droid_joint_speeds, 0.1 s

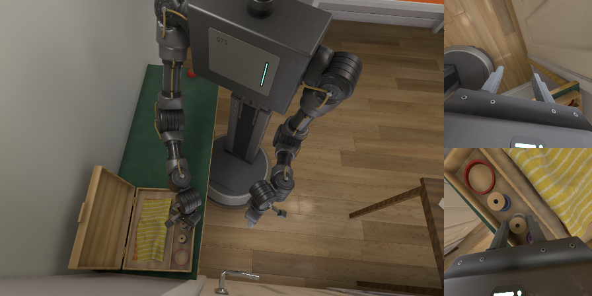R joints 30 -6 -46 60 -15 -73 63, 558 12 44, 31 -1 -95, -4 -100 0, 39. L joints -2 -6 11 115 -47 -103 113, 405 258 108, 18 11 -98, 97 -18 16, 60. Torso joints 906. Base. Camera 639 200 1155, -38 -18 -91, -49 87 3

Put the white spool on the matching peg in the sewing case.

[0.00, 0.00, 0.00, -0.01, 0.01, 0.00, 0.00, 0.59, 0.00, 0.00, 0.01, 0.00, 0.00, 0.00, -0.01, 0.46, 0.000, 0.000, 0.000, 0.00]
